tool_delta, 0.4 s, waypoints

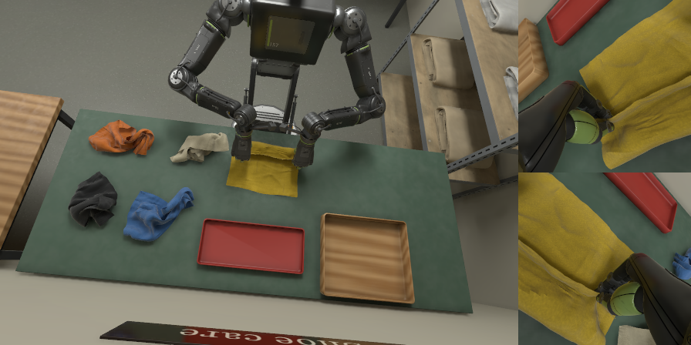R 21 970 426, 2 97 24, -9 24 -97, 0, tips 15 45 123, 22 51 126, 5 49 126, -12 47 122, -27 49 109. L 234 969 406, 1 97 24, 8 -24 97, 0, tips 15 -42 124, 22 -52 126, 4 -51 125, -13 -47 122, -28 -49 109. Base. Camera 1005, 8 94 33, 100 -8 0

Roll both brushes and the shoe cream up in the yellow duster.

R499511509509500500500t505537478i497476489m500488493r500500500l500500500 L500492509491500500500t505461477i496526488m500511494r500499500l500499500 B500500500
